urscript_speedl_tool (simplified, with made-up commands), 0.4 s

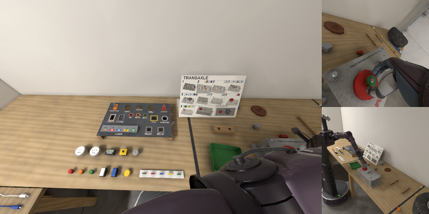R 646 527 164, 0 100 0, 97 0 23, 35, tips 12 16 104, 20 64 106, 5 64 105, -8 34 52, -18 34 47. Base. Head -20 50. Camera 668, 0 77 64, 100 0 0

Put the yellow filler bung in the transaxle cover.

speedl(in_tool([0.000, -0.001, -0.057, 0.00, 0.00, 0.00]), a=5)
rq_move(142)
set_thumb([0.000, 0.000, 0.000])
set_index([0.000, 0.000, 0.000])
set_middle([0.000, 0.000, 0.000])
set_ring([-0.002, 0.000, 0.004])
set_little([0.000, 0.000, 0.003])
set_base([0.000, 0.000, 0.000])
set_head([0.00, 0.00])
